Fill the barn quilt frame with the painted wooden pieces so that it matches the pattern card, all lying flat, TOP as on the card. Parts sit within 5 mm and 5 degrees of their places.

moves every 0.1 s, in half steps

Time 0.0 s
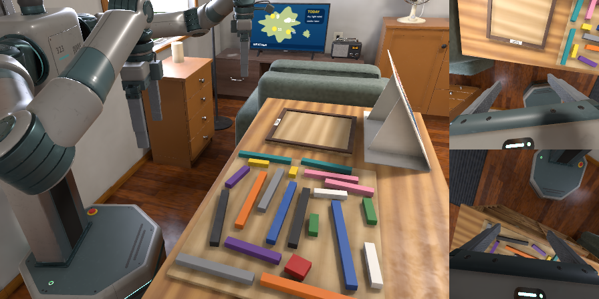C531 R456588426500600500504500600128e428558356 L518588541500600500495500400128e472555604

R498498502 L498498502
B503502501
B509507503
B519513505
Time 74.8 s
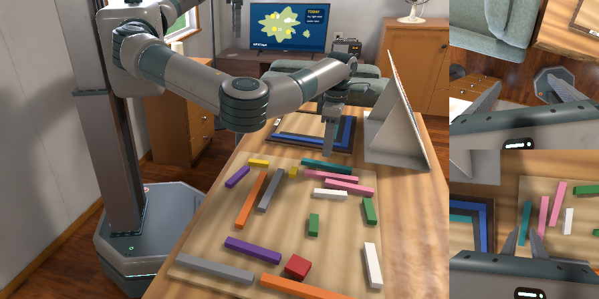C531 R578631467500600500460500408030e511567414 L515577645500600500507500400128e466538708

hold
hold
R498522498498504500500
R500544494498508500500
R500554494
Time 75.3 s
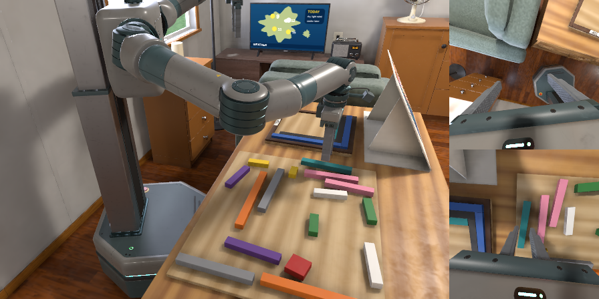C531 R578636466500600499457499410030e511568414 L515577645500600500507500400128e466538708

R500544496500504500500
R498534500
R498524500
R498514500
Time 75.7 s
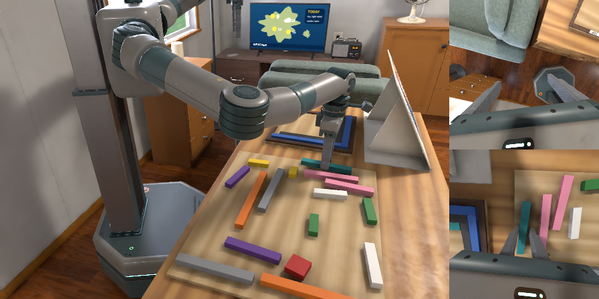C531 R578642466500600500456499410030e510571415 L515577645500600500507500400128e466538708

hold
hold
R498500500500500500488
hold
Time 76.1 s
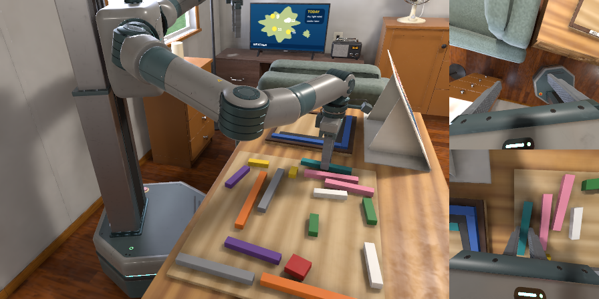C531 R578643466500600499456499410021e510572415 L515577645500600500507500400128e466538708

hold
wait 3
R498462500
R498426504
R499400522
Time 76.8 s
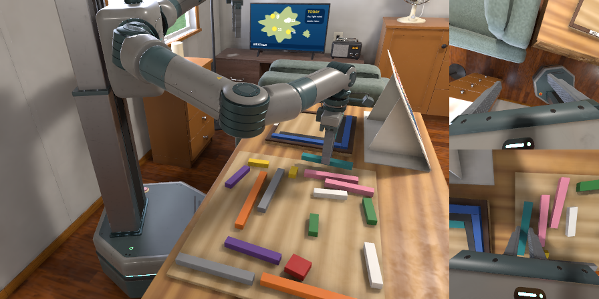C531 R578638466500600499456499410021e510570414 L515577645500600500507500400128e466538708

R496404546502498500500
R494424574502496500500
R493444594500496500500
R492464609500496500500e553486559
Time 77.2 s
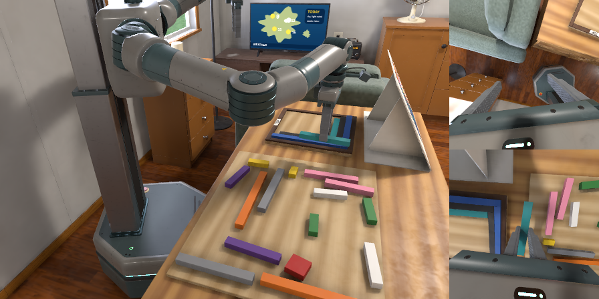C531 R577623479500600500458500409021e515565419 L515577645500600500507500400128e466538708

R490478615500496500500
R490490617500496500500
R488496619500496500500
R490502617502496500500
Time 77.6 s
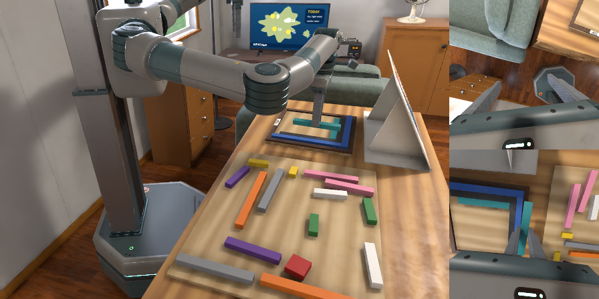C531 R576621500500600500460500408021e524564430 L515577645500600500507500400128e466538707

R490504611502496500500
R491506597502496500500
R492506581
R495506558
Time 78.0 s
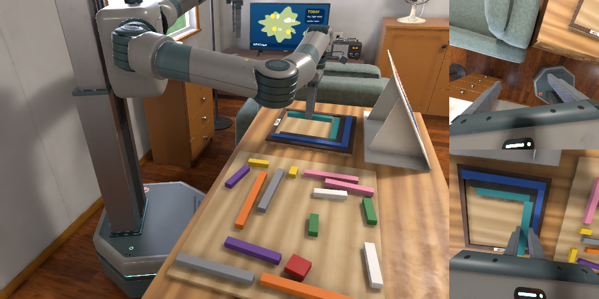C531 R574622516500600500462500407021e531565442 L515577645500600500507500400128e466538707

R496504538500498500500
R497502520
hold
R498498500
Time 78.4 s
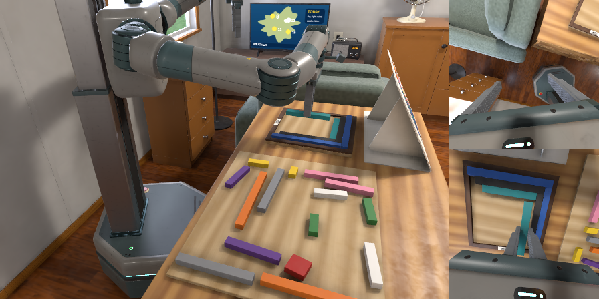C531 R574623520500600500463500407021e533566446 L515577645500600500507500400128e466538707

hold
hold
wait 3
R498498496
hold
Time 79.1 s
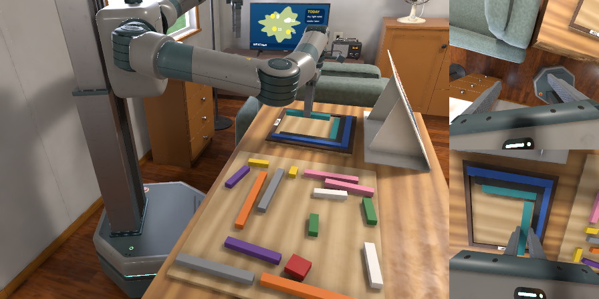C531 R574623520500600500463500407021e533566446 L515577645500600500507500400128e465538708

hold
hold
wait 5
R500534498
R502570498
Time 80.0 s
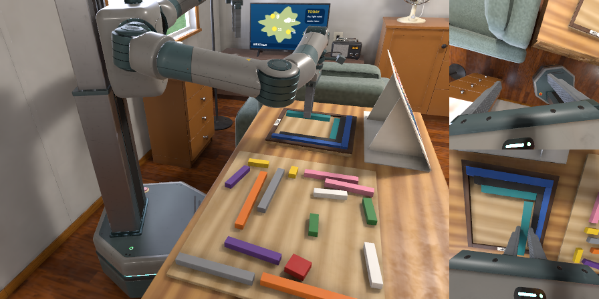C531 R574626520500600500463500407021e533567446 L515577645500600500507500400128e466538707

R502590498
R502582498
R500560498
R500540496
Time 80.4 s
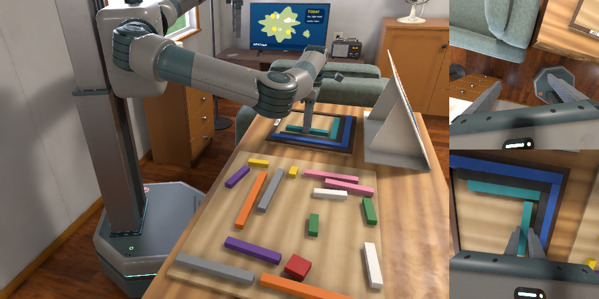C531 R575640520499600500463500407021e531574447 L515577645500600500507500400128e466538707

R504520496
R504510496
R504504496
R504500498
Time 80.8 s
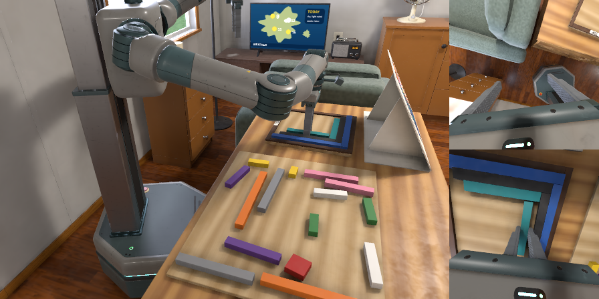C531 R575642519500600500463500407021e531576447 L515577645500600500507500400128e466538708

hold
hold
hold
R498498498500500498514
R498498498500500498505
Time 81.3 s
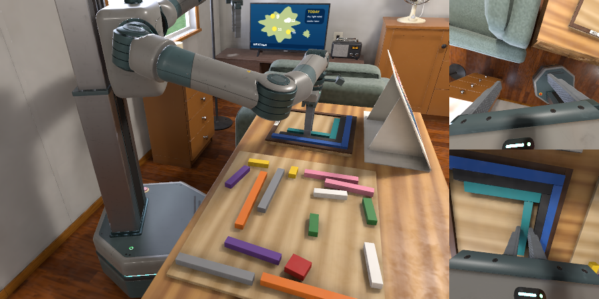C531 R576642519500600500463500407029e531576447 L515577645500600500507500400128e466538708

hold
hold
R498498498498500502500
R498496498486500507500
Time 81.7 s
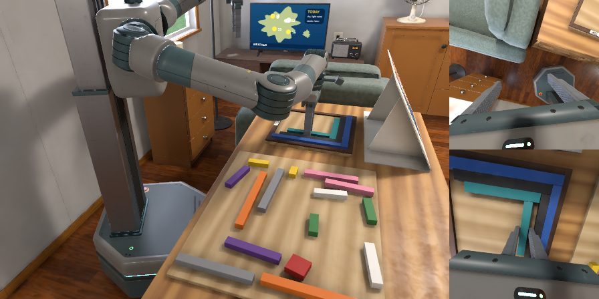C531 R576642519500600500463500407026e531576447 L515577645500600500507500400128e466538707

R500492500473500511500
R498490500463500514500e539470588
R498490496463500514500e537464588
R495490486472500509500e523462553
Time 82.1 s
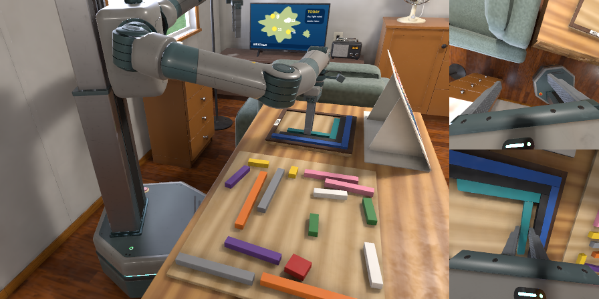C531 R576641519493598482464480409026e536571459 L515577645500600500507500400128e466538707

R491492476e509470514
R491496474e499484490
R491498480e497494488
R493500488
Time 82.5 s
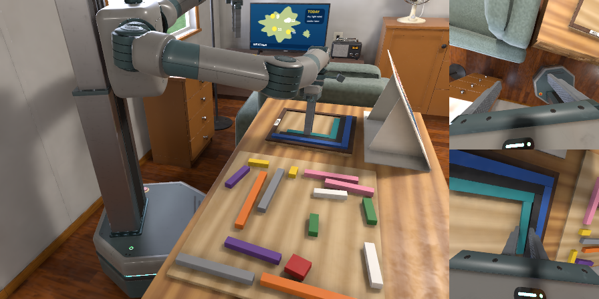C531 R575640516491597475464474410026e537567459 L515577645500600500507500400128e466538707

hold
R500500500
R502496506
R502478506504500500500
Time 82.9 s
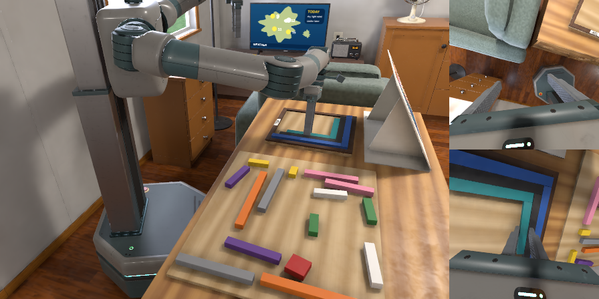C531 R575640516491596475464474410026e537567459 L515577645500600500507500400128e465538708

R498458498510500497500
R482446465514502495500
R466448430514502493504
R451458398514502493500
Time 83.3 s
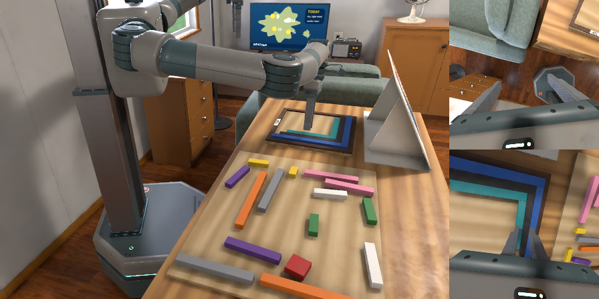C531 R573633511493598482463480409030e534564450 L515577645500600500507500400128e466538708

R446470387514502495500
R444480381514502495500
R442488381514502495500
R442494381514502495500
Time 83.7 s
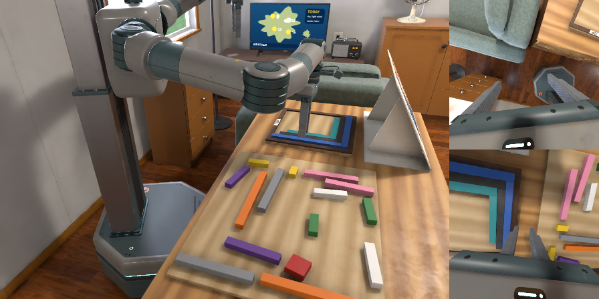C531 R564629491497599490461489408030e521563426 L515577645500600500507500400128e465538708

R442498381514502495500
R444498381514502495500
R442498379514502495500
R442498379
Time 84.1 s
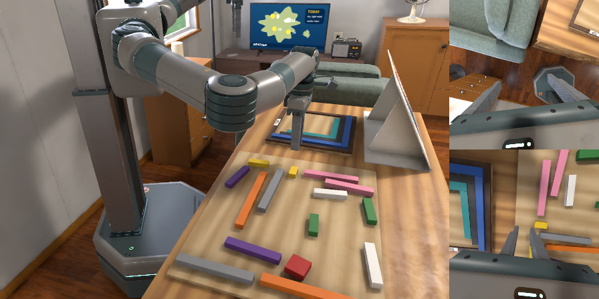C531 R554629471500600498460499408030e501562405 L515577645500600500507500400128e465538708

R442498379
R442500379e391478436
R442498377500502502500
R442498377
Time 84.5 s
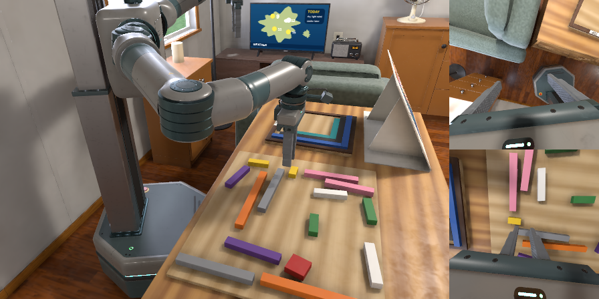C531 R545629449501600501460501408030e480559392 L515577645500600500507500400128e466538707

R440498377
R440498377500502500500
R442498377
R442496377
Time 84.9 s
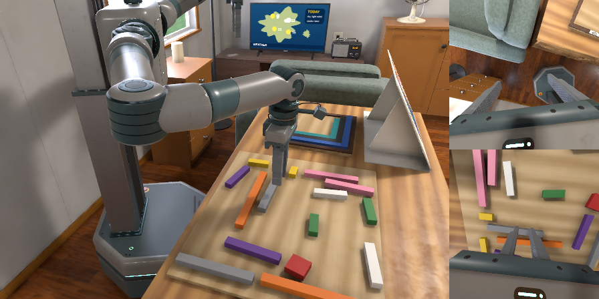C531 R535629428501600501459501409030e460556385 L515577645500600500507500400128e466538707

R442498377498502500500
R442500379
R442500379
R442502383498502500500
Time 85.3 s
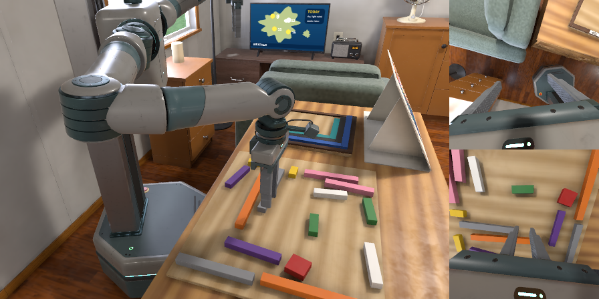C531 R525629406501600501458501409030e443552382 L515577645500600500507500400128e466538707

R446504389
R451506402500502500500
R460506416500502500500e460496500
R469504440
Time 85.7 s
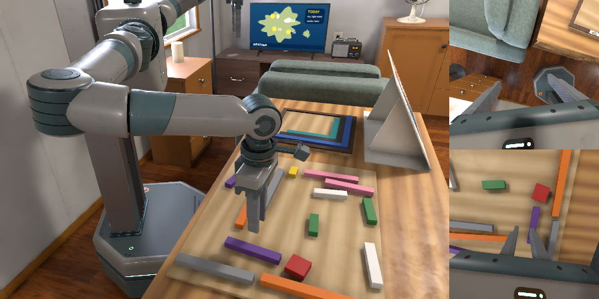C531 R518630390501600501457501410030e432549382 L515577645500600500507500400128e466538707

R480502459498502500500
R489500479
hold
hold
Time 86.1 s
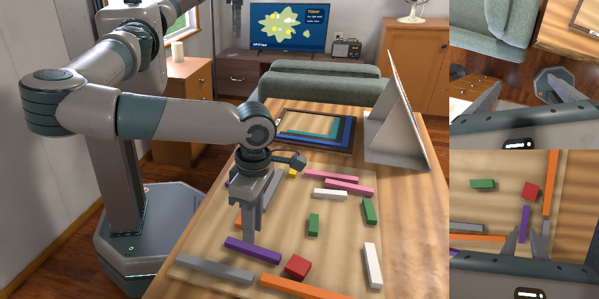C531 R514631382501600501456501410030e430549382 L515577645500600500507500400128e466538707

hold
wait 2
R498496504
hold
hold
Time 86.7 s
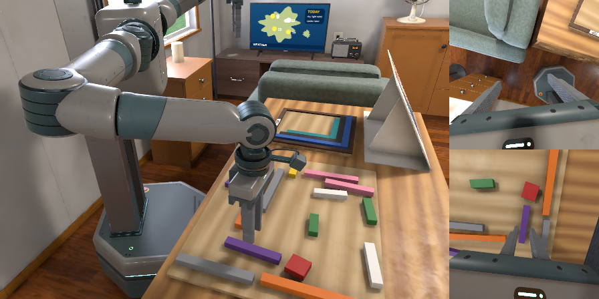C531 R514630383500600501456501410030e430549382 L515577645500600500507500400128e466538707

R498498502
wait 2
R500524502
R500548502
R500556502500498502500
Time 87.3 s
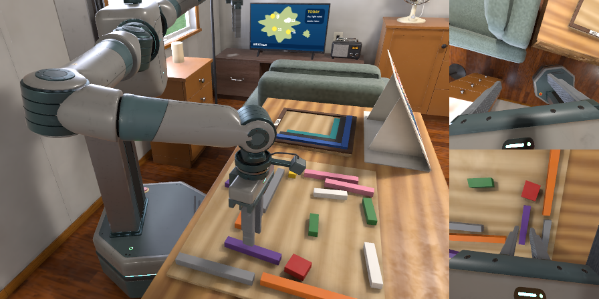C531 R514633383500600500456501410030e431550382 L515577645500600500507500400128e466538707

R500546502
R498534502
R498524500
R498514500
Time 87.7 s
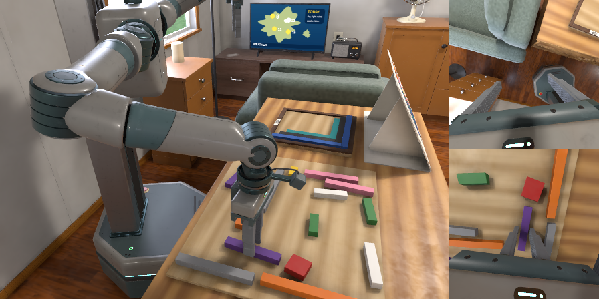C531 R515641383499600501457500410030e433550382 L515577645500600500507500400128e466538707

hold
hold
R498498502498500498488
hold
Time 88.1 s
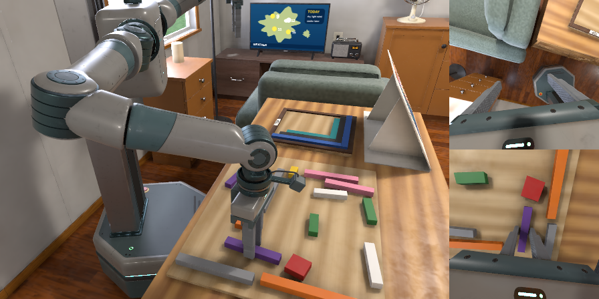C531 R515643383500600500457500410029e433550382 L515577645500600500507500400128e466538707

hold
R498498500500500500500
hold
hold
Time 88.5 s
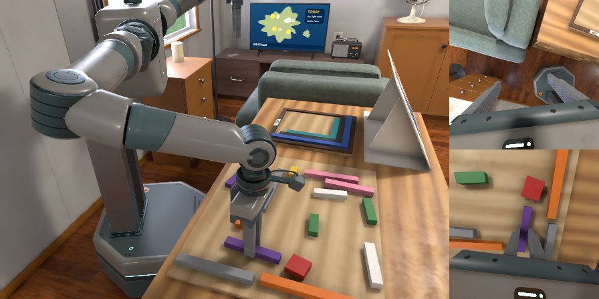C531 R515643383500600500457500410021e433550382 L515577645500600500507500400128e466538707

R500462500
R502426504
R511400523500490500500
R523404549500478500500
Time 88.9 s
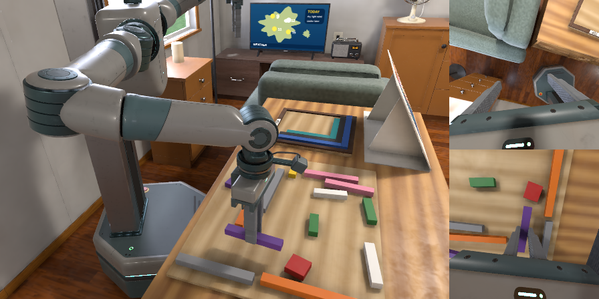C531 R516631385500600500460500408021e431549382 L515577645500600500507500400128e466538707

R538424576500468500500
R551446594500466500500
R558464607500466500500
R562476615500466500500
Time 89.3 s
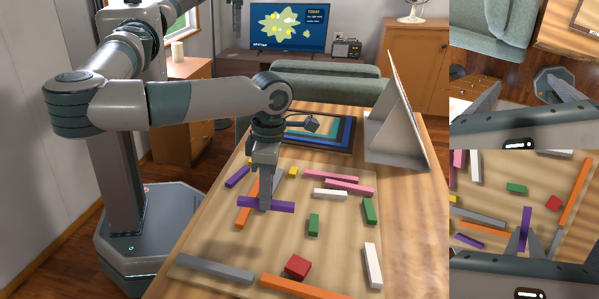C531 R523622399500600500476500403021e440551382 L515577645500600500507500400128e466538707

R562488619500464502500
R564494619502464502500
R564498619502464500500e609520518
R564498619502466500500e611516524
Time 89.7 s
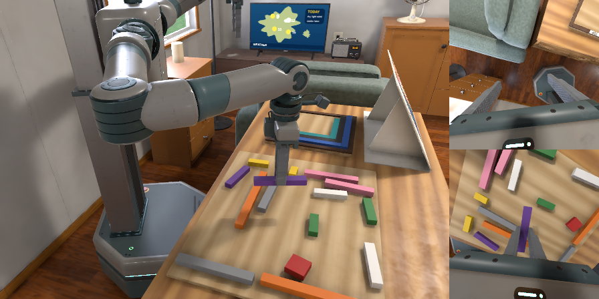C531 R534621419499600500498500400021e457555384 L515577645500600500507500400128e466538707

R562498619500466500500e614510530
R562498619500466500500e616514538
R564496619500464498500
R564498619502464498500
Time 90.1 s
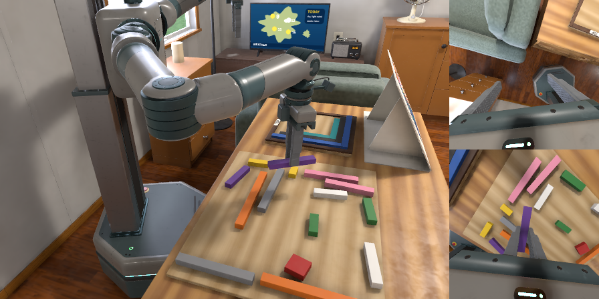C531 R547621442500600500522500402021e477557390 L515577645500600500507500400128e466538707

R562498619502464500500
R562498619502466500500
R562498621500466500500
R564498621500466498500
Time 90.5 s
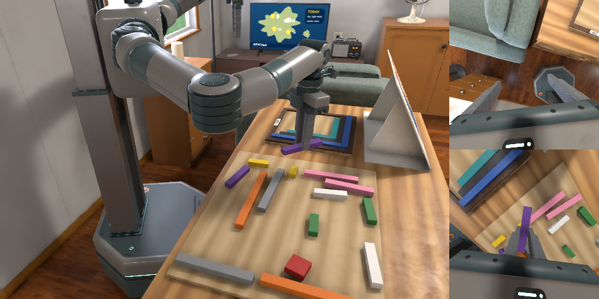C531 R558621463499600500542500409021e496560401 L515577645500600500507500400128e466538707

R564498619500464498500e604504585
R564498617500464498500
R564498617502466498500
R562498619502466498500
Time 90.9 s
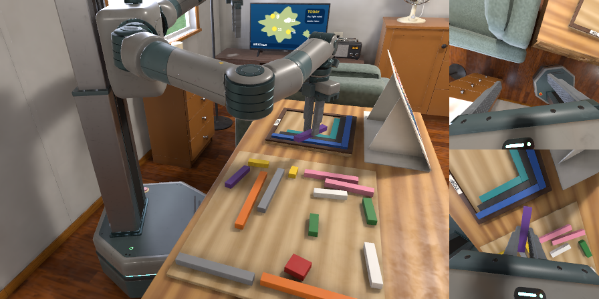C531 R568621481499600500558500419021e514560416 L515577645500600500507500400128e466538707

R562498619502466498500
R562498619500464498500
R562498617500464498500
R564500617500464498500
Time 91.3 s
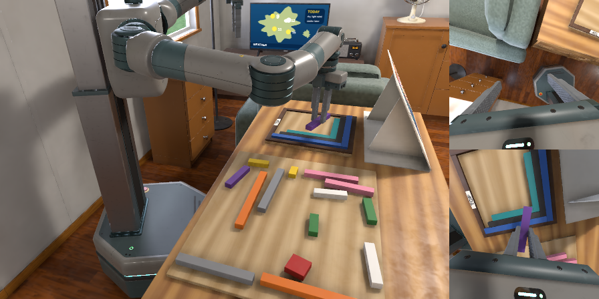C531 R579621502499600500574500433021e528561435 L515577645500600500507500400128e466538707

R562502613500466498500
R558506607500466498500
R551506594502466498500
R542506580502466498500
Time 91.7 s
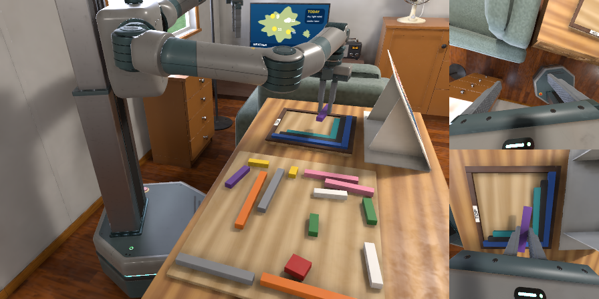C531 R590622523499600500588501452021e537561455 L515577645500600500507500400128e466538707

R531504556502472498500
R520504537500480498500
R511500517
hold
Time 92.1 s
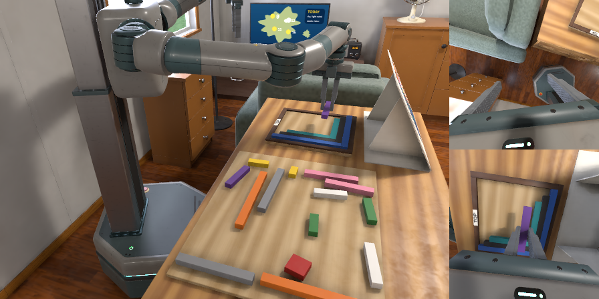C531 R594623530499600500592500462021e539561465 L515577645500600500507500400128e466538707

hold
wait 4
R498500496
hold
hold
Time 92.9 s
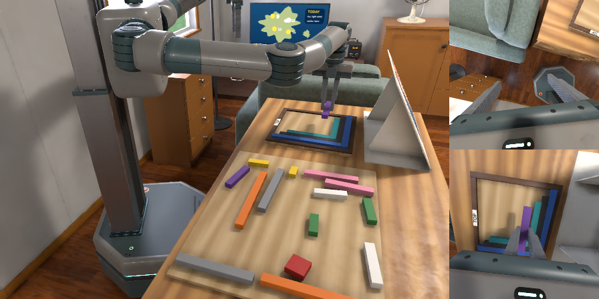C531 R594623530500600500592500462021e539561465 L515577645500600500507500400128e466538707

hold
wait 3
R498534498500498500500
R500568498
R498590498
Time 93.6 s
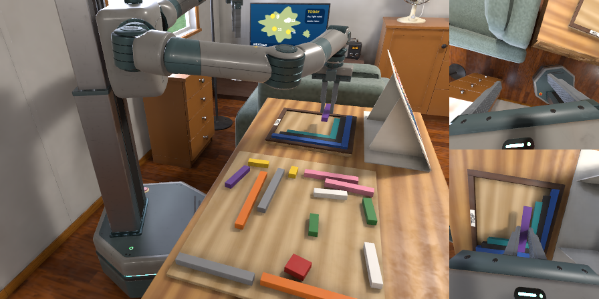C531 R594628530500600500593500463021e539563465 L515577645500600500507500400128e466538707

R500582496502498500500
R498560496
R498538494
R496520494
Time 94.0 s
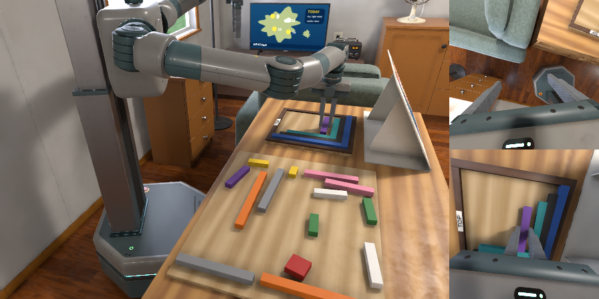C531 R594640530500600500593500463021e538570465 L515577645500600500507500400128e466538707

R496510492
R496504494
R496502494
hold
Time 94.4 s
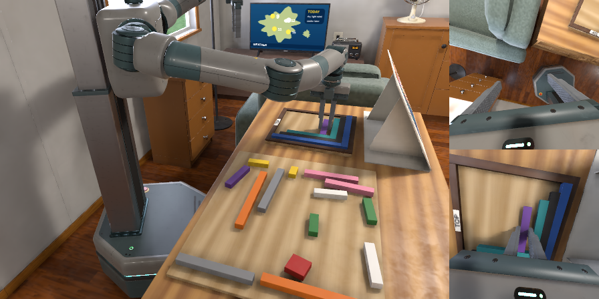C531 R594642529500600500593500464021e538571464 L515577645500600500507500400128e466538707

hold
hold
R498498496500500500515
R498498496500500500505
hold
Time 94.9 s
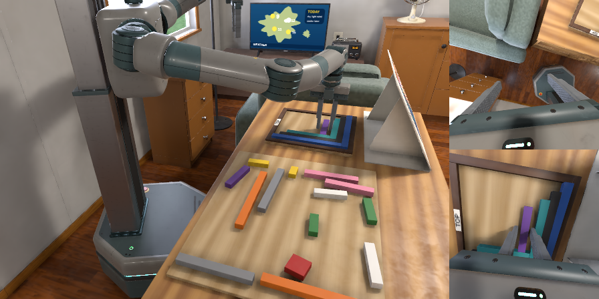C531 R594642529500600500593500464026e538571464 L515577645500600500507500400128e466538707

R500498498
R498496500496502492500
R498492500491502478500
R498488498484502465500
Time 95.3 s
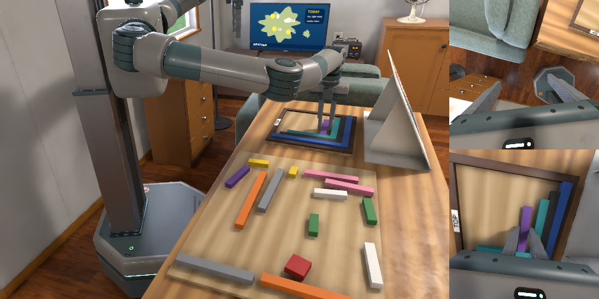C531 R594642528502600499593498463026e538570463 L515577645500600500507500400128e466538707

R498488496484502461500
R504490494486500467500
R514496491493500480500
R521498489
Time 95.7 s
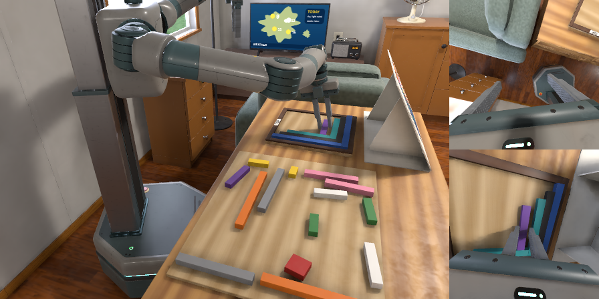C531 R595640528524597490589474464026e537569460 L515577645500600500507500400128e466538707

R519498489
R512498493
R506498496
R498498498
